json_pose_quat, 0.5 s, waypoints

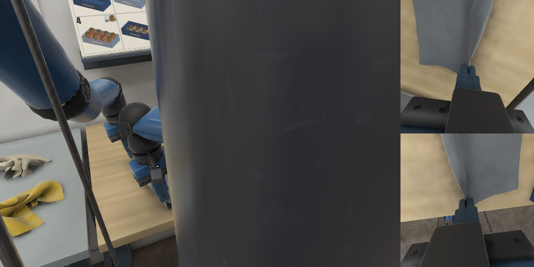R 337 -5 46, 2 -14 -99, 15 -98 14, 2. L 587 33 46, 2 -14 -99, -14 98 -14, 2. Base. Camera -201 89 500, 83 -32 -47, -38 -92 -5
{"right": {"position": [0.337, -0.005, 0.046], "rotation": [0.070, 0.995, 0.075, 0.004], "gripper": 0.002}, "left": {"position": [0.587, 0.033, 0.046], "rotation": [0.007, -0.073, 0.995, -0.070], "gripper": 0.002}, "base": [0.000, 0.000, 0.000]}

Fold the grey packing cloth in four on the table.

{"right": {"position": [0.332, 0.030, 0.024], "rotation": [0.095, 0.993, 0.075, 0.004], "gripper": 0.000}, "left": {"position": [0.584, 0.066, 0.024], "rotation": [0.009, -0.073, 0.993, -0.096], "gripper": 0.000}}
